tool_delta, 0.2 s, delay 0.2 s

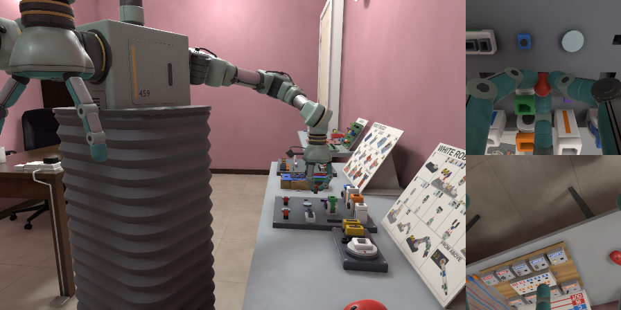R -232 64 428, 0 100 0, 90 0 44, 142, tips 0 -82 147, 71 41 147, -71 41 147. L 278 312 1046, 0 100 0, -35 0 94, 12, tips 0 13 145, 13 -7 146, -12 -7 146. Base. Camera 413, 0 18 98, 100 2 0

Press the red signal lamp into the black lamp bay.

R500499500500500500500 L535392500500500500488t500482489i476513484m524514483 B500500500
